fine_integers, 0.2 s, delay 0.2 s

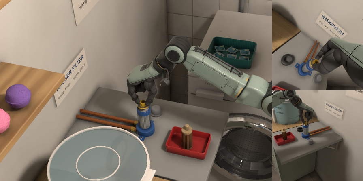R 682 -13 149, 2 0 -100, 100 0 2, 7, tips 20 37 148, 21 73 150, 8 54 75, -13 51 67. Base. Camera 191 1058 1198, 33 -69 -65, -93 -37 -8
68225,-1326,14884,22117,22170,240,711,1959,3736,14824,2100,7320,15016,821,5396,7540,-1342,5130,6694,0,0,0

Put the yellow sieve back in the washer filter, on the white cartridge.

68249,-1321,13746,22114,22164,246,0,2057,4578,14610,2208,6415,14766,814,5346,7614,-1337,5047,6747,16,0,0
